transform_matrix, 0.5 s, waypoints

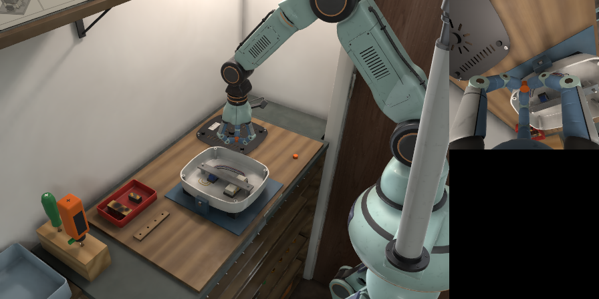R 480 20 112, 1 -1 -100, -49 87 -2, 12, tips 0 -13 131, 13 7 132, -12 7 132. Base. Camera -89 901 892, 45 -65 -61, -82 -57 0
matrix: -0.869 -0.494 0.007 0.480 -0.494 0.869 -0.015 0.020 0.002 -0.016 -1.000 0.112; gripper: 0.012; thumb: 0.000 -0.013 0.131; index: 0.013 0.007 0.132; middle: -0.012 0.007 0.132
base: 0.000 0.000 0.000

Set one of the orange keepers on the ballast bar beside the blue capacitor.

matrix: -0.869 -0.494 0.010 0.518 -0.494 0.869 -0.008 0.129 -0.005 -0.011 -1.000 0.107; gripper: 0.000; thumb: 0.000 -0.010 0.129; index: 0.008 0.005 0.128; middle: -0.006 0.003 0.127
